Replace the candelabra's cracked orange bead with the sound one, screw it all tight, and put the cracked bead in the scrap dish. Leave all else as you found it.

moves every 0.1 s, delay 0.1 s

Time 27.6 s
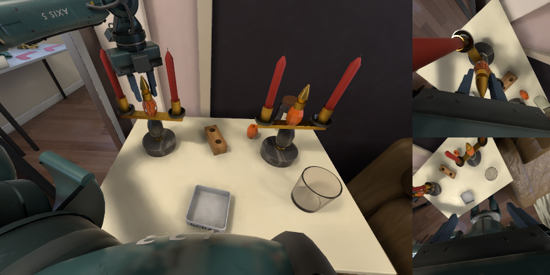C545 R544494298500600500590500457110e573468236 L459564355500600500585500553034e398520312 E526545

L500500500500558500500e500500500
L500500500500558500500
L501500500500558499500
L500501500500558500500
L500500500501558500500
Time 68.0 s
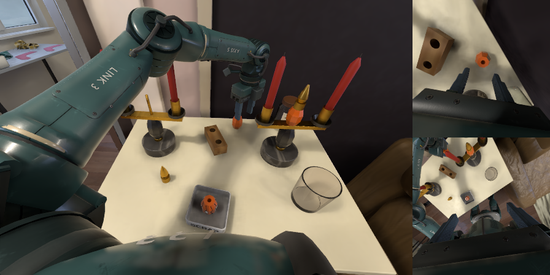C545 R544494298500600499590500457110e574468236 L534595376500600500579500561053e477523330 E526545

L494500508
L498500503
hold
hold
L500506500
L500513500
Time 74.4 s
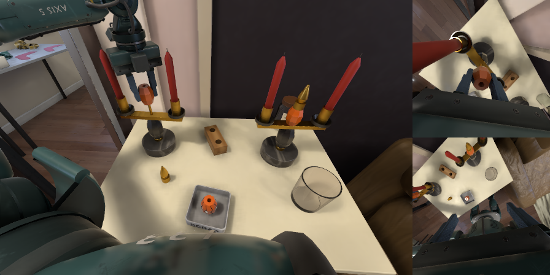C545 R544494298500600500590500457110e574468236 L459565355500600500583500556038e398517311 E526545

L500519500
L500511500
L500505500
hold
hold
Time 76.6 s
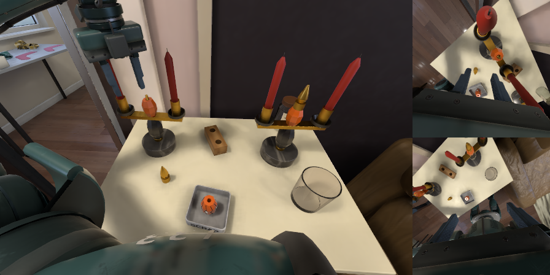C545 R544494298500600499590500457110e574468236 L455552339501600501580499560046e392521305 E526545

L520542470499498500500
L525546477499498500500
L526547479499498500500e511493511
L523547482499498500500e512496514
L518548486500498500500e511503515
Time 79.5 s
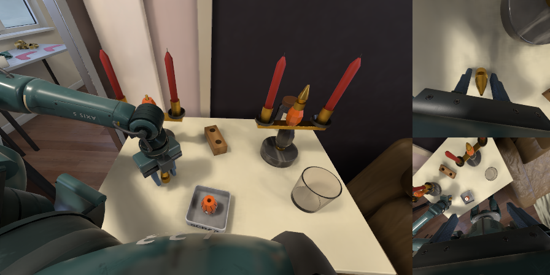C545 R544494298500600500590500457110e574468236 L470612319501600500576500565042e398534315 E526545

hold
L500499500500500501475
hold
hold
hold
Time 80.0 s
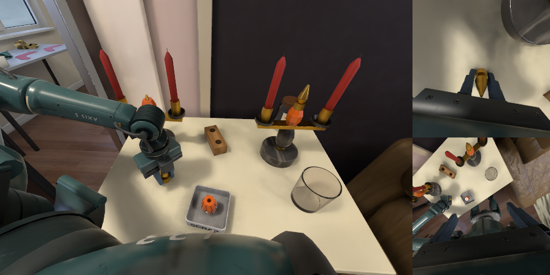C545 R544494298500600500590500457110e574468236 L470612319500600500576500565026e399534316 E526545

hold
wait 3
L500492500
L500481500500499499500
L500465500
L500453500500499500500
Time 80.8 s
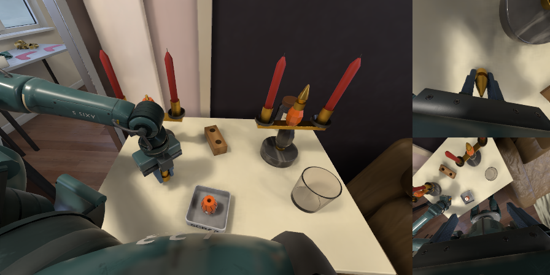C545 R544494298500600499590500457110e574468236 L470609319500600500576500565025e398534315 E526545

L500446500500499501500
L500444500
L500443501500499500500e500483496
L499443502
L497444508499498500500
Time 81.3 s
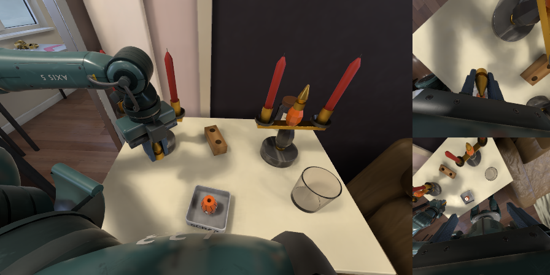C545 R544494298500600499590500457110e574468236 L470581319500600501575499566025e395527311 E526545

L495446515
L493450524500499501500
L490456532500499501500
L487462540500498500500e506488502
L486467544e507489503
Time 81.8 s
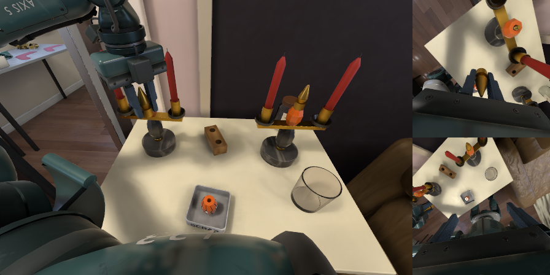C545 R544494298500600500590500457110e574468236 L467554329500600500573500568025e397520311 E526545

L485472546e510489505
L486478546501499501500
L488492538
L491507527501499501500
L495517515
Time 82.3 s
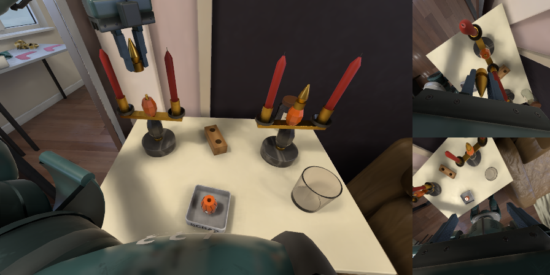C545 R544494298500600500590500457110e573468236 L460541351500600500572500570025e401515314 E526545

L498518506500499500500
L500512501
hold
L501501500
hold
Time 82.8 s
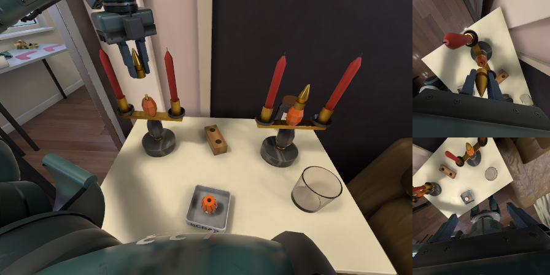C545 R544494298500600500590500457110e573468236 L459547355500600500571500570025e401518314 E526545

hold
hold
L500507499
L500514499
L499523500
L500528500
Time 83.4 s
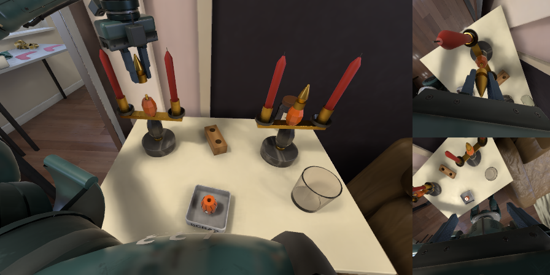C545 R544494298500600499590500457110e573468236 L459551355500600500571500570025e400519314 E526545

L500524500
L500515500
L500509500
L500508500
L500505500
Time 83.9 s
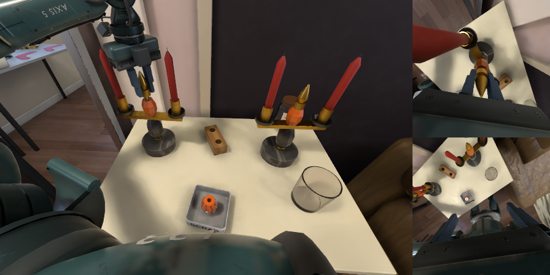C545 R544494298500600500590500457110e573468236 L459561355500600500571500570025e398523313 E526545

hold
hold
L500502500501507500500
L500504500501516500500
L500503500500532500500e499499499
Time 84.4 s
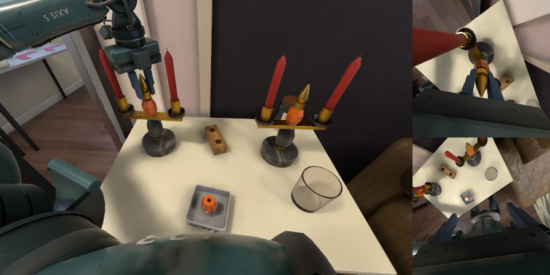C545 R544494298500600500590500457110e573468236 L459562355500600500576500565025e398524313 E526545

L500502500500546500500
L500502500500553500500
L500502500500555500500
L500502500500555499500
L500502500500555499500e499500499
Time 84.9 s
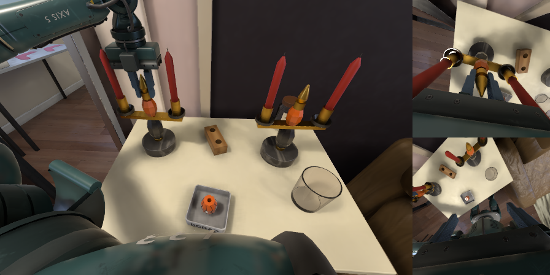C545 R544494298500600500590500457110e574468236 L459562355500600500599500487025e398524314 E526545

L500502500501555499500
L501502500500555499500
L501503500500555499500
L501503500500548499510
L501503500500511500509
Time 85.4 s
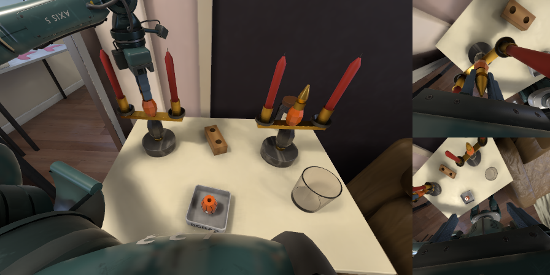C545 R544494298500600500590500457110e574468236 L459562355500600500546500411025e398525314 E526545

L501502500500469500500e500496499
L500499500500446500500
L500499500500442499500
L500500500500442500500
L500500500499442500500
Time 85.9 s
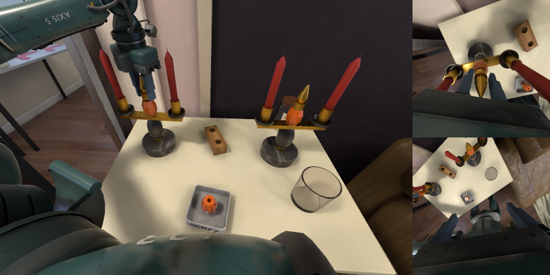C545 R544494298500600500590500457110e574468236 L459563355500600500589500455034e398524313 E526545

L500500500499442500500e500497499
L500500500500442500500
L500499500500442500500
L500500500500450500484
L500500500500488500500
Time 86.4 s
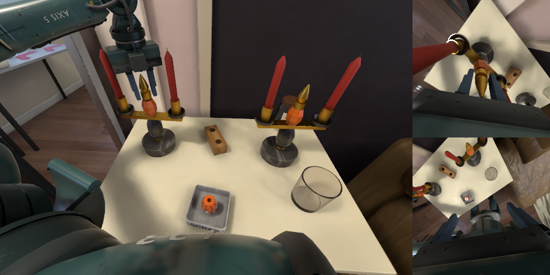C545 R544494298500600499590500457110e573468236 L459563355500600500584499554034e398524313 E526545

L500500500500530500500e500499500
L500500500500554500500
L500500500500559500500
L500500500500558500493
L500500500501558500500e500501500
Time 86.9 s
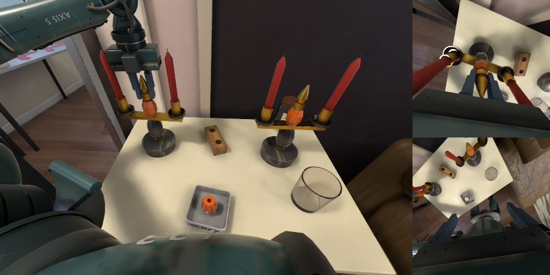C545 R544494298500600500590500457110e574468236 L459563355500600500600500494025e398525313 E526545

L500500500501558500500
L501500500501559500500
L501500500500558500500e500500500
L501500500500551500510
L501500500500512500509
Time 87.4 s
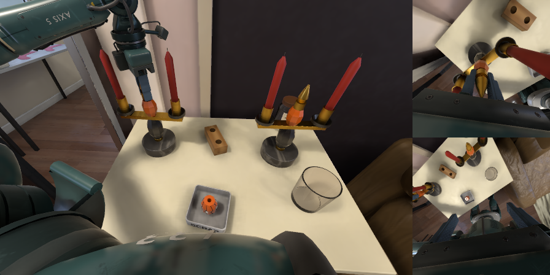C545 R544494298500600499590499457110e574468236 L459563355500600500546500411025e398525314 E526545

L501500500500469500500
L501500500500446500500
L501500500500441500500e498498498
L501500500500441500500
L500500500500441500500
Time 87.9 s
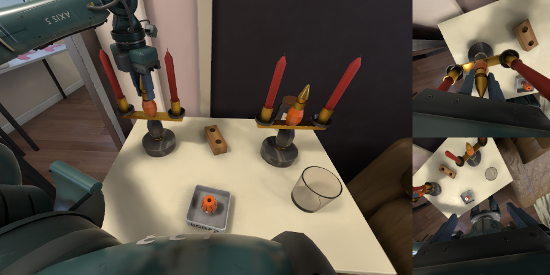C545 R544494298500600499590500457110e573468236 L459563355500600500589500454033e398525313 E526545

L500500500500441500500e500497499
L500500500500442500500
L500500500499442500500
L500500500499449500485
L500500500500488500500
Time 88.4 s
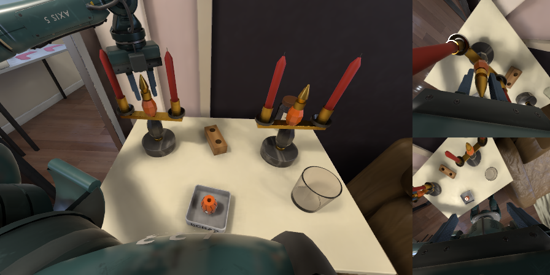C545 R544494298500600500590500457110e573468236 L459563355500600500585500553034e398524313 E526545

L500500500500531500500e500499500
L500500500500554500500
L500500500501558500500
L500500500501558500492
L500500500501558500500e499500499
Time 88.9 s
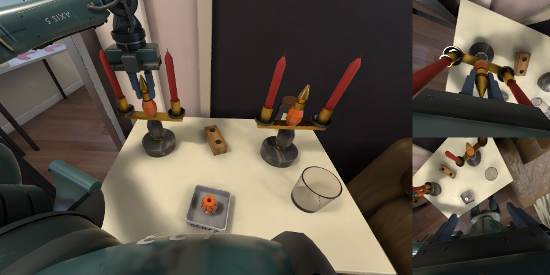C545 R544494298500600500590500457110e574468236 L459563355500600500600500494025e398524313 E526545

L500500500501558499500
L501500500501559499500
L501500500500558499500
L501500500500550499510
L501500500500512499509
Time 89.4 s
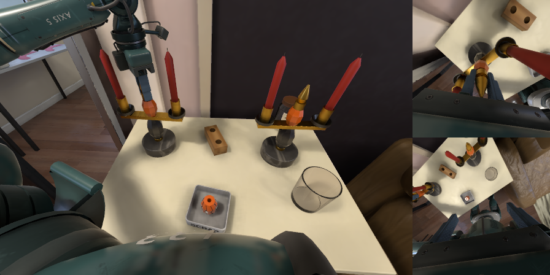C545 R544494298500600499590500457110e574468236 L459563355500600500546500411025e398525314 E526545

L500500500500470500500e499496498
L499501500500447500500
L500500500500442500500
L500500500500441500500
L500500500500441500500
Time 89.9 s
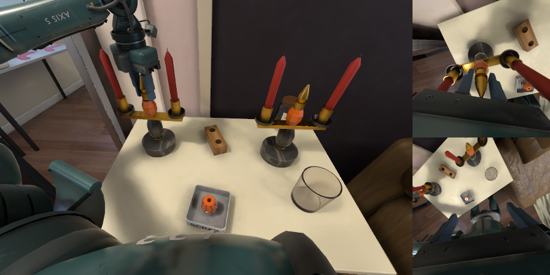C545 R544494298500600499590500457110e574468236 L459563355500600500589500454034e398524313 E526545

L500500500500441500500e500496499
L500500500499442500500
L500500500499442500500
L500501500500450500484
L500500500500488500500
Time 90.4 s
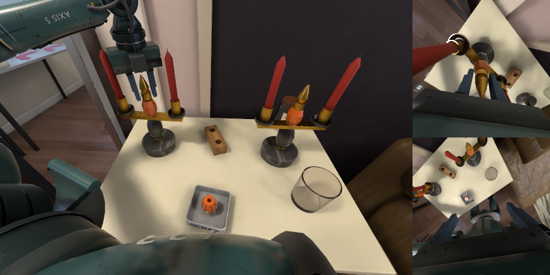C545 R544494298500600500590500457110e574468236 L459563355500600500584500554033e398524313 E526545

L500500500500531500500
L500500500500553500500e500499500
L500500500500558500500
L500500500500558500493
L500500500501559500500
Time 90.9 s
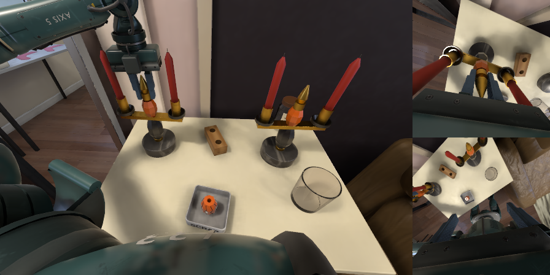C545 R544494298500600500590500457110e574468236 L459564355500600500600500495025e398524313 E526545

L500500500501559499500
L500500500500559499500e500501500
L500500500500558500500
L500500500501554500500
L501500500500535499500
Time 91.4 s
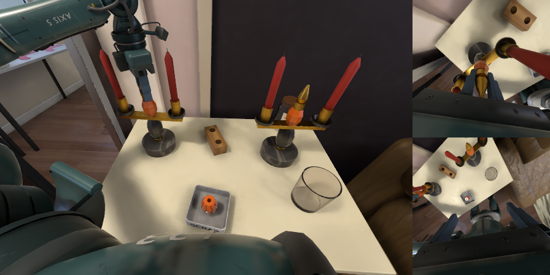C545 R544494298500600499590500457110e574468236 L459564355500600500546500411025e398525314 E526545

L501500500500515500500
hold
hold
L500499499500476500510e499496498
L500500499500453500509
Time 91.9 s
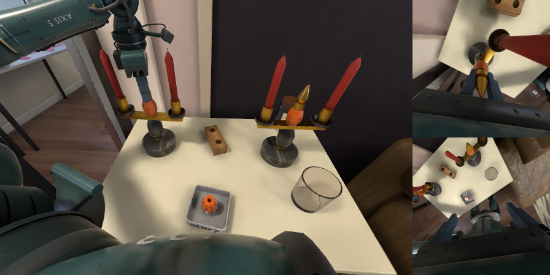C545 R544494298500600499590500457110e574468236 L459564355500600500528500404025e398526314 E526545

L501500500500442500500
L500500500500442500500
L500500500500442500500
L500500500500442500500e499496498
L500500500499442500500
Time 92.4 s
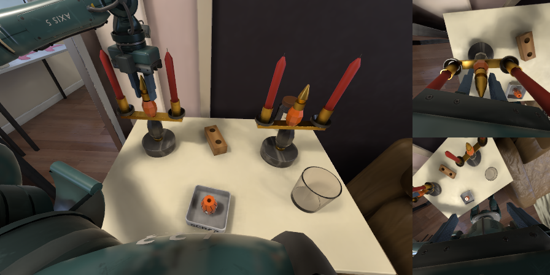C545 R544494298500600499590500457110e574468236 L459564355500600500597500474034e398525313 E526545

L500499500499442500500
L499500500500442500500
L500500500500449500485
L500500500500488500500
L500500500500530500500e501497500
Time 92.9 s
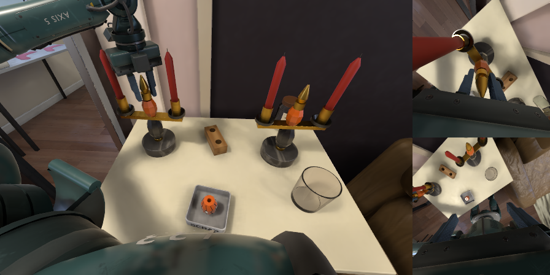C545 R544494298500600499590500457110e574468236 L459563355500600500578500563028e398524313 E526545

L500500500500554500500
L500500500501558500500
L500500500501559500494
L500500500501558500500
L500500500501559500500
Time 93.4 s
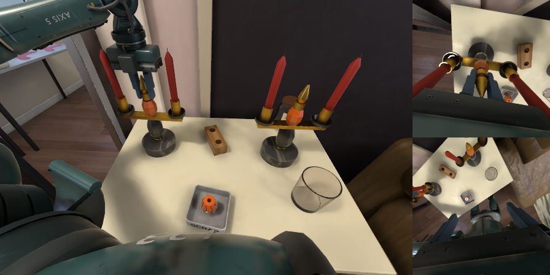C545 R544494298500600499590500457110e574468236 L459563355500600500597500474024e398524313 E526545

L500500500501558500500e500500500
L500500500501558499500
L501500500501551499510
L501500500500512499500
L500500500500470500500
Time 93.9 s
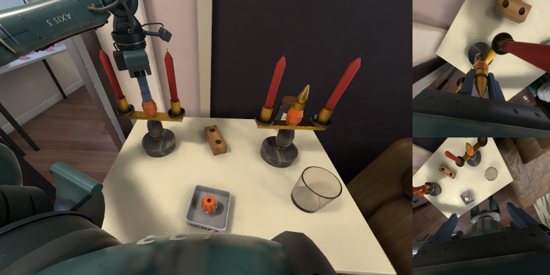C545 R544494298500600500590500457110e574468236 L459564355500600500535500407033e398525314 E526545

L500500500500446500500e499496498
L500500500500442500500
L500500500500442500500
L500500500500442500500
L500500500500442500500
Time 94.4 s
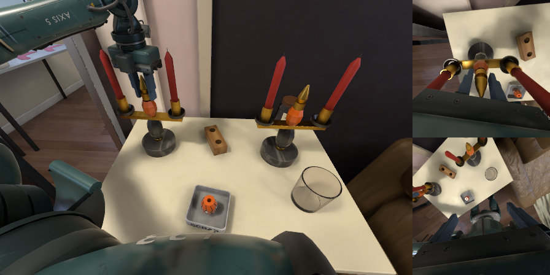C545 R544494298500600500590500457110e574468236 L459564355500600500596500474034e398524313 E526545

L500500500499441500500e500496499
L500500500499442500500
L500500500500449500485
L500500500500488500500
L500500500500530500500
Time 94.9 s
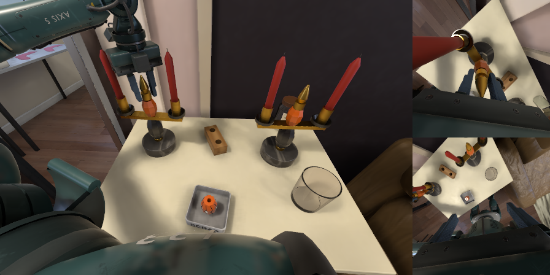C545 R544494298500600500590500457110e573468236 L459564355500600500578500563028e398524313 E526545

L500500500500553500500
L500500500501558500500e500500500
L500500500501559500493
L500500500501558500500
L500500500500558500504
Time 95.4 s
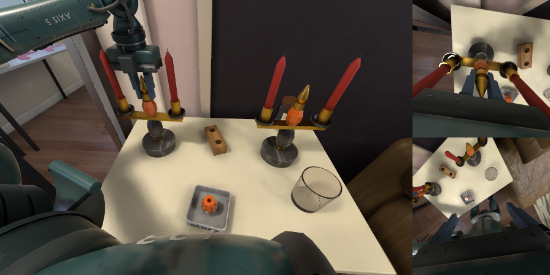C545 R544494298500600500590500457110e574468236 L459564355500600500597500474025e398524313 E526545

L500500500500558500500e500500500
L500500500500559499500
L501500500500551499510
L501500500500512500509
L500500500500470500500
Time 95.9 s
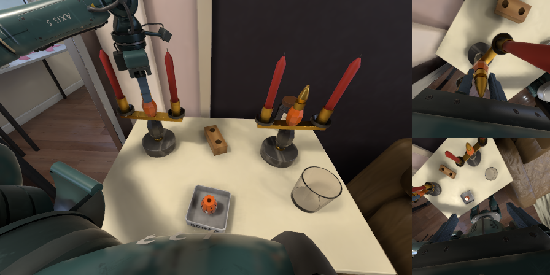C545 R544494298500600499590500457110e574468236 L459564355500600500536499407035e398525314 E526545

L500500500500447500500e499496498
L500500500500441500500
L500500500500441500500
L500500500500442500500
L500500500500442500500
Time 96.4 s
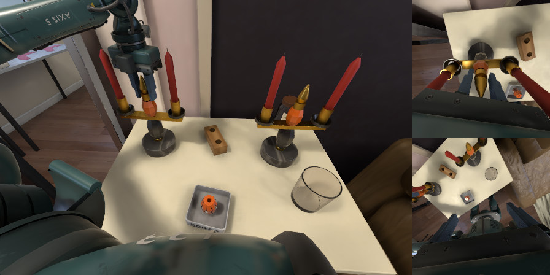C545 R544494298500600499590500457110e573468236 L459564355500600500597500474034e398524313 E526545

L500500500499442500500e500496499
L500500500499442500500
L500500500500449500485
L500500500500488500500
L499500500500530500500
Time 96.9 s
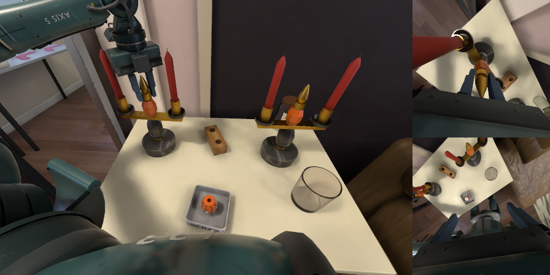C545 R544494298500600499590500457110e573468236 L459564355500600500578500563026e398524313 E526545

L499500500500553500500
L500500500500558500500e500500500
L500500500500558500492
L500500500501559500500
L500500500501559500500
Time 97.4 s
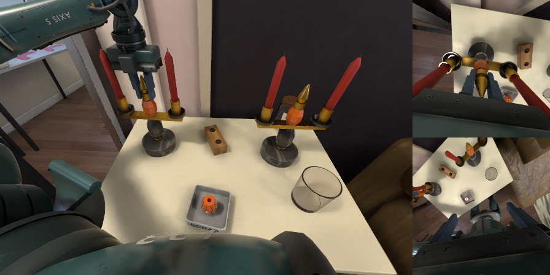C545 R544494298500600499590500457110e574468236 L459564355500600500597500475025e398524313 E526545

L500500500501559500500e500500500
L501500500500558499500
L501500500500551499510
L501500500500512499509
L501500500500469499500
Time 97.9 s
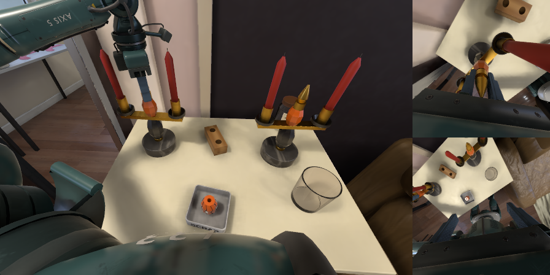C545 R544494298500600500590500457110e574468236 L459564355500600500535500406030e398525314 E526545

L500500500500446500500e499496498
L500500500500442500500
L500500500500442500500
L500500500499442500500
L500500500499442500500
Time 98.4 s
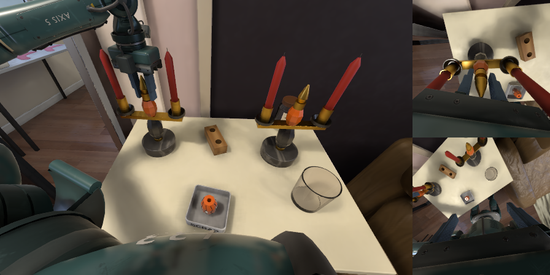C545 R544494298500600500590500457110e573468236 L459564355500600500597500474034e398524313 E526545

L500500500500442500500e500496499
L500500500500442501500
L500500500500450500485
L500500500500488500500
L499500500500530500500
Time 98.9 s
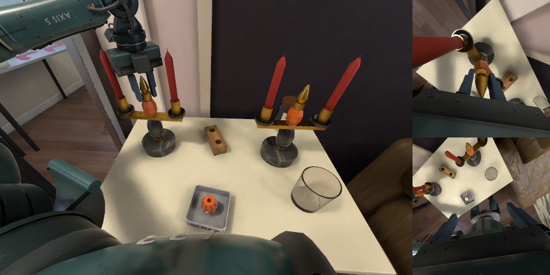C545 R544494298500600500590500457110e573468236 L459564355500600501578500563027e398524313 E526545

L500500500500554500500
L500500500500558500500
L500500500500558500493e500499500
L500500500500559500500
L500500500501559500500
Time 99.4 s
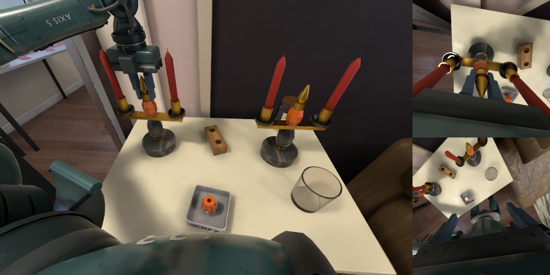C545 R544494298500600500590500457110e574468236 L459564355500600500597500475025e398525313 E526545

L500500500501559500500
L500500500500558500500
L500500500500554500500e500500500
L501500500500535500500
L501500500500514500500
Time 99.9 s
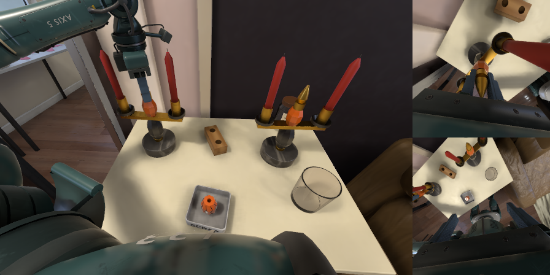C545 R544494298500600500590500457110e574468236 L459564355500600500531500405025e398526314 E526545

hold
hold
L501500500500477500510
L501500500500453500509
L500500500500442500500e499497498
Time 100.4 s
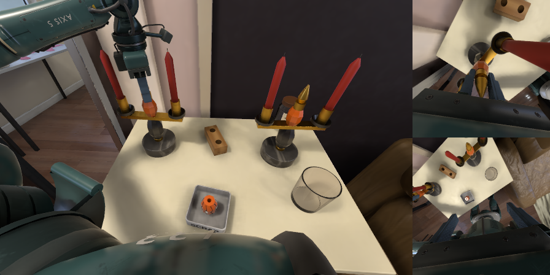C545 R544494298500600500590500457110e574468236 L459564355500600500545500411033e398526314 E526545

L500500500500442500500
L500500500500442500500
L500500500500441500500
L499500500500442500500
L499500500499442500500e499495498
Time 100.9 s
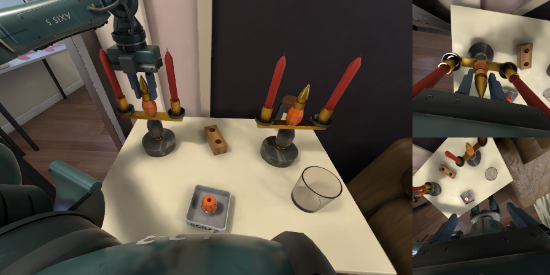C545 R544494298500600499590500457110e573468236 L459564355500600500600500495034e398525313 E526545

L500500500499442500500
L501499500500449500485
L500500500500488500500
L500501500500530500500
L500501500500553500500
